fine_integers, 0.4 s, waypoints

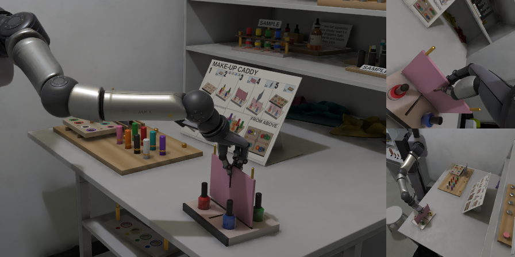R 161 -709 890, 4 -5 -100, 87 -49 6, 0, tips 14 32 104, 20 45 105, 8 44 105, -8 36 47. Base. Camera -838 -1145 1327, 84 46 -30, 48 -88 2
16101,-70948,89036,26617,15461,221,0,1410,3206,10368,2023,4459,10491,753,4379,10513,-816,3565,4719,0,0,0

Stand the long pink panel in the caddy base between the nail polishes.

16147,-70896,88844,26330,15610,126,0,1478,4952,9660,1824,3713,10178,466,3412,10002,-814,3568,4711,-2,-9,0
